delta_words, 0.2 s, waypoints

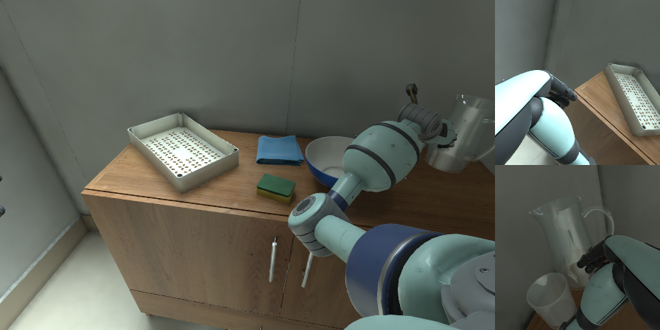R 492 365 640, 11 67 73, 99 -2 -13, 95, tips 15 -8 124, 21 102 125, 4 102 125, -12 102 122. L -369 260 276, 62 65 44, 69 -17 -70, 96, tips 15 12 123, 21 -106 124, 4 -106 125, -13 -107 122. Camera 495, 0 59 80, 100 -1 0

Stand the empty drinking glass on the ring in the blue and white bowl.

R right 2 down 1 away 10 tipaway 1 cw 9 close 1t500500500i500500500r500500500 L right 0
